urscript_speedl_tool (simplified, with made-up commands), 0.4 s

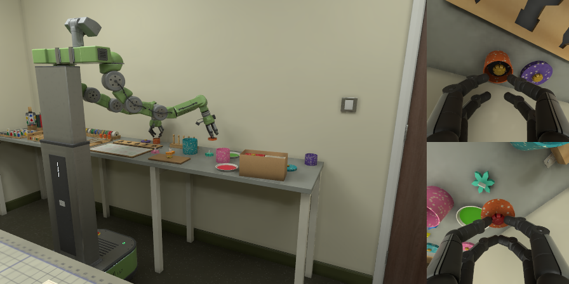R 8 407 1992, 36 93 9, -25 0 97, 19, tips 18 -17 145, 18 18 146, -18 5 141, -18 -5 141. L -458 476 2323, -1 94 34, -100 -4 9, 30, tips 18 23 146, 18 -23 146, -18 -20 146, -18 20 145. Base. Camera 544, 0 22 97, 100 0 0

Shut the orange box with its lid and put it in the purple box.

right: speedl(in_tool([0.000, 0.000, 0.000, 0.00, 0.00, 0.00]), a=5)
right: rq_move(246)
right: set_thumb([0.000, 0.000, 0.000])
right: set_index([0.000, 0.000, 0.000])
right: set_middle([0.000, 0.000, 0.000])
right: set_ring([0.000, 0.000, 0.000])
left: speedl(in_tool([-0.030, 0.087, -0.028, 0.05, -0.04, -0.02]), a=5)
left: rq_move(194)
left: set_thumb([0.000, 0.000, 0.000])
left: set_index([0.000, 0.000, 0.000])
left: set_middle([0.000, -0.003, -0.001])
left: set_ring([0.000, 0.003, 0.000])
set_base([0.000, 0.000, 0.000])
